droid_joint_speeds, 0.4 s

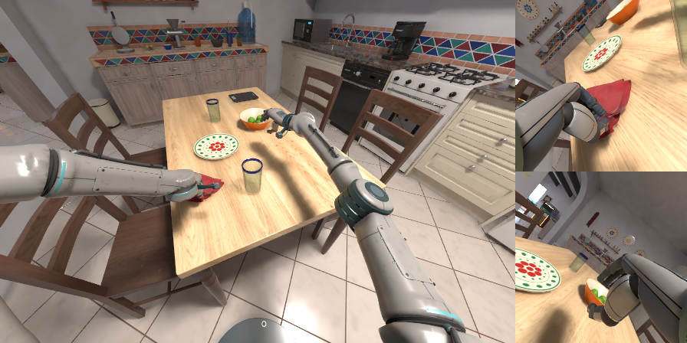R joints 85 13 109 29 -55 -31 -38, 851 -68 157, 52 35 -78, 65 42 63, 45, tips 15 18 122, 21 77 123, 4 77 123, -13 78 119, -28 80 107. L joints 147 27 17 119 56 41 -85, 558 198 31, 7 1 -100, -97 -23 -7, 0, tips 16 -43 119, 21 -58 122, 4 -58 122, -12 -54 120, -28 -56 107. Torso joints 654. Camera 132 -3 545, 73 -3 -69, -4 -100 0

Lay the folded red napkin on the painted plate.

[0.00, 0.00, 0.00, 0.01, 0.00, 0.00, 0.00, 0.52, 0.000, 0.000, 0.000, 0.000, 0.000, 0.000, 0.000, 0.000, 0.000, 0.000, 0.000, 0.000, 0.000, 0.000, 0.000, 0.08, -0.02, 0.00, -0.09, 0.14, -0.03, -0.15, 1.00, 0.000, 0.000, 0.000, 0.000, 0.000, 0.000, 0.000, 0.000, 0.000, 0.000, 0.002, 0.000, 0.000, 0.000, 0.000, 0.000]
